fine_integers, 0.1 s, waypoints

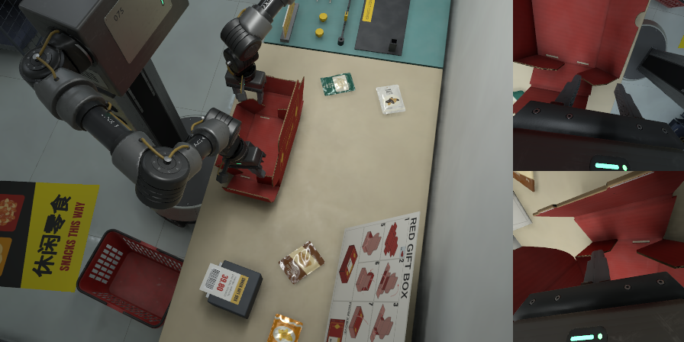R 508 -131 78, 43 9 -90, -88 -18 -44, 0. L 363 71 106, 0 0 -100, -98 -19 0, 62. Base. Camera 838 -539 1288, -26 31 -91, 88 47 -9
50798,-13133,7797,-21408,17475,-4055,0,36279,7093,10571,24275,-19935,38,6221,0,0,0

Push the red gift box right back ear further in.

50862,-13226,7405,-21530,17561,-3932,34,37382,7684,8911,24184,-20106,15,6220,-1,-1,0
